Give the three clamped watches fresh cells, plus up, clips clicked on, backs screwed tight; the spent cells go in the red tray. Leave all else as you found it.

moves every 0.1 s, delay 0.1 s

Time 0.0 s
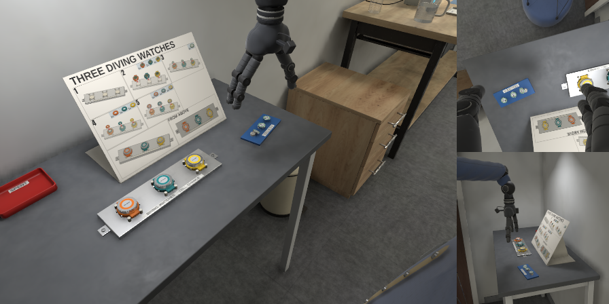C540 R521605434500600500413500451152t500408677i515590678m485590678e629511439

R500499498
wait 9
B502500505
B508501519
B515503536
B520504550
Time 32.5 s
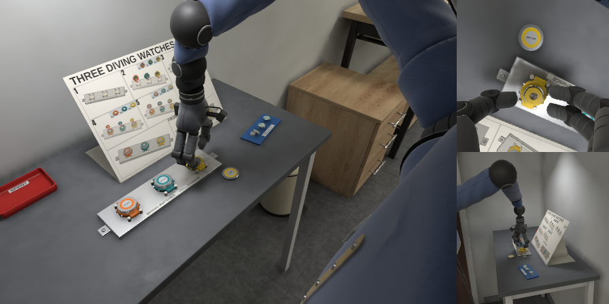C540 R475645416501600500450500413044t500466659i515532660m485532660e563522465

R497503499500518501500e499507502
hold
hold
R501499499500500500500
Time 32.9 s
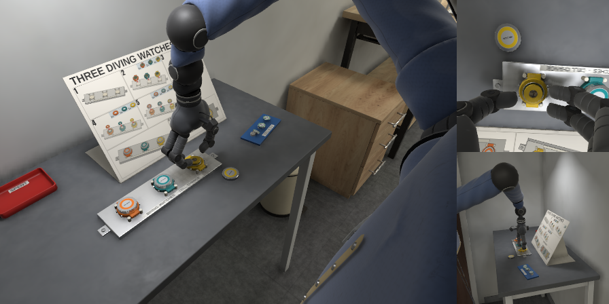C540 R474647416500600500432500427044t500466659i515532660m485532660e563523466

Rt500504500i500497500m500497500
R500502499t500506500i500495500m500495500
R500506498i500495500m500495500
R500507498t500501499i500499499m500499499
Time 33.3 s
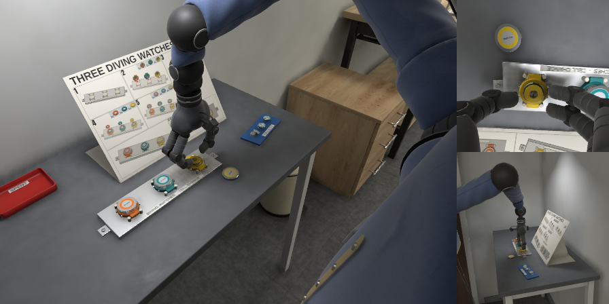C540 R474648416500600500432500427037t500470659i515529660m485529660e563524466

R501505498t500503498i500498499m500498499
R501502499t500498500i500499500m500499500
R500500499t500502499i500496499m500496499
Rt500505498i500494498m500494498
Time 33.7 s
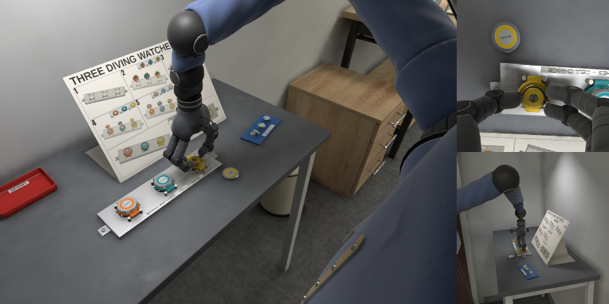C540 R475650416500600500432500427033t500471658i515527660m485527660e562525467

Rt500501500i500499500m500499500
Rt500501501i500499501m500499501
Rt500502502i500497502m500497502
hold
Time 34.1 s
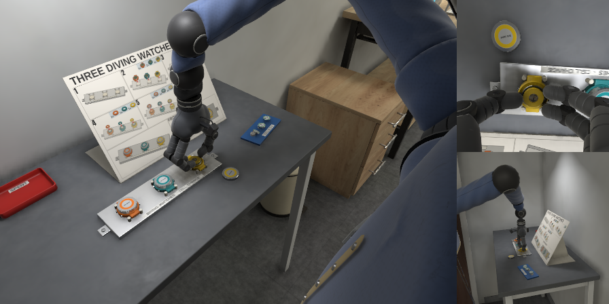C540 R475650416500600500432500427028t500474658i515524659m485525659e562525466

Rt500504500i500495500m500495500
Rt500504500i500495500m500495500
Rt500501500i500498500m500499500
Rt500502499i500498499m500498499
Rt500505497i500495497m500495497
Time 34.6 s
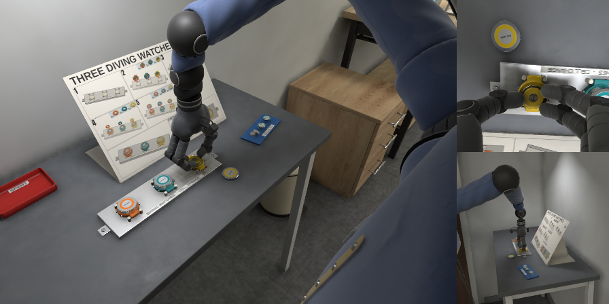C540 R474650416500600500432500427021t500477659i515521660m485521660e562525466

Rt500508495i500493496m500493496
hold
Rt500509496i500492496m500492496
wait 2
R501496499
R501493498
R501488496
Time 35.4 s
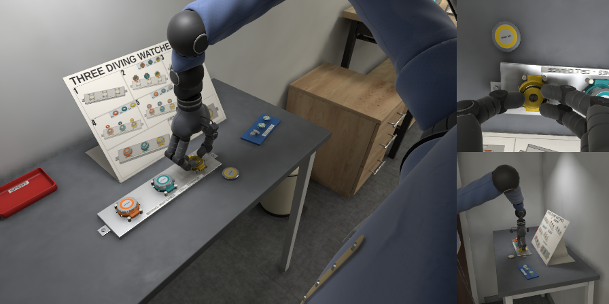C540 R475649416500600500432500427021t500477659i515520661m485521660e563525466

R502486493
R504487484
R507490475
R511493466e492493495
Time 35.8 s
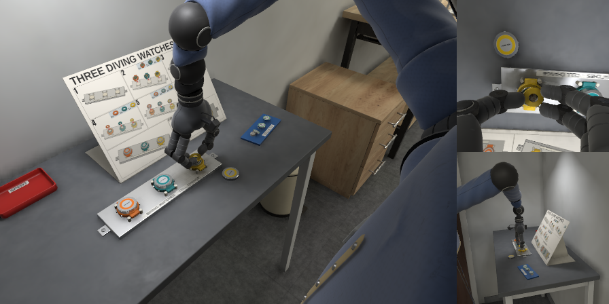C540 R476644410500600500432500427021t500477659i515520661m485521660e562522465

R513497461e489494494
R511501464
R509506471
R507511479
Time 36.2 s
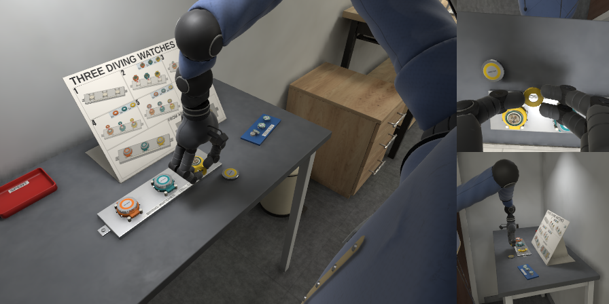C540 R481645396500600500432500427021t500477659i515520660m485521660e557520463

R505516484
R503520490
R502522494e491515503
R501518497
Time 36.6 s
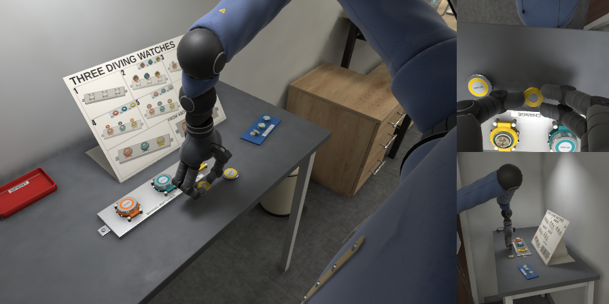C540 R483653392500600500432500427021t500477659i515520660m485521660e551525463

R500512497
R500507498
R500504499
R500502499
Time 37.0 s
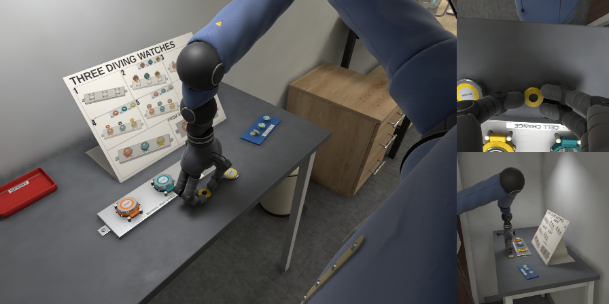C540 R482657392500600500432500427021t500477659i515520660m485521660e550528464

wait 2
Rt500504498i500496498m500496498
Rt500500501i500499500m500499500
Rt500498500i500502500m500502500
Rt500497500i500503500m500503500
Rt500497500
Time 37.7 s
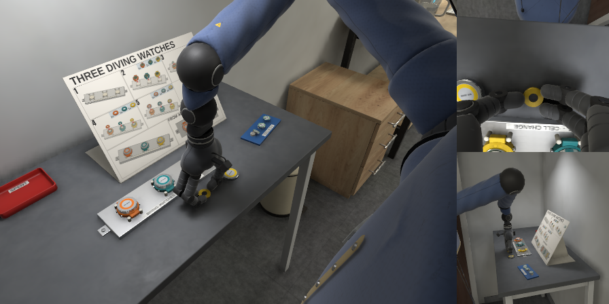C540 R482658392500600500432500427023t500476659i515521661m485521661e549528464

Ri500503500m500503500
Ri500503500
hold
hold
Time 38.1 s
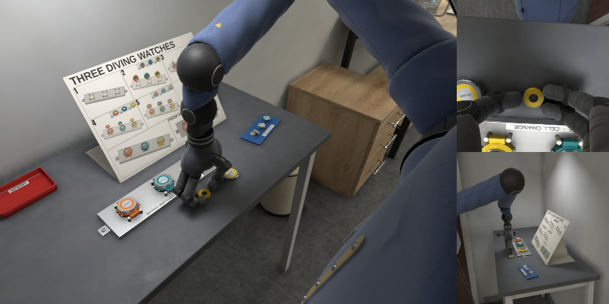C540 R482658392500600500432500427029t500474659i515525660m485524660e549528464

Rm500501500
Ri500499500
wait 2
R501496499m500499500
R501493499
R500488498t500501500
R500484498
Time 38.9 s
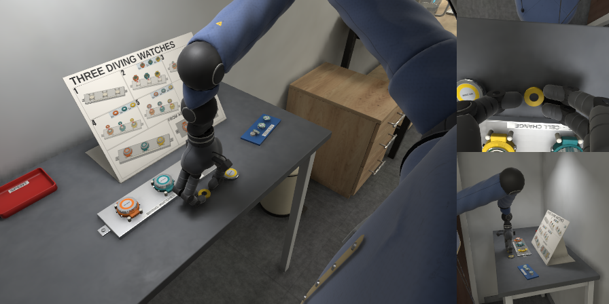C540 R483656392500600500432500427028t500473659i515524660m485524660e551527464

R499478501
R498476505
R496478509e515487499
R495482515
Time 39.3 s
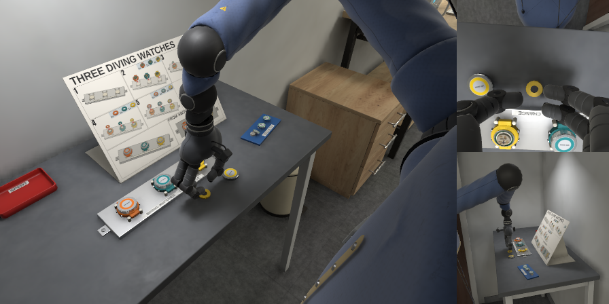C540 R482647393500600500432500427027t500474659i515524660m485524660e555521463

R493488521
R491493527
R488498533
R487500536501500500500e512505505
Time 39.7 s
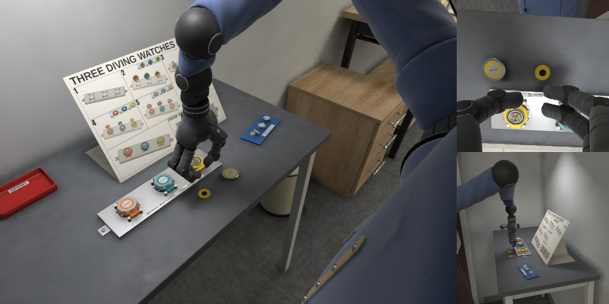C540 R479643404500600499432500427027t500474659i515524660m485524660e561521465

R490503530e508504504
R493505520e504506504
R496507510e501507503
R499507504
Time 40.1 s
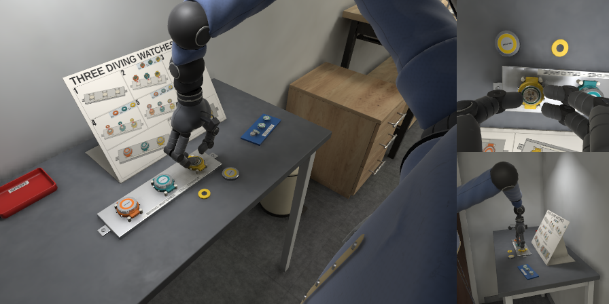C540 R475645416501600499432500427027t500474659i515524660m485524660e563523466

R500503500
hold
hold
R500503498i500499500m500499500
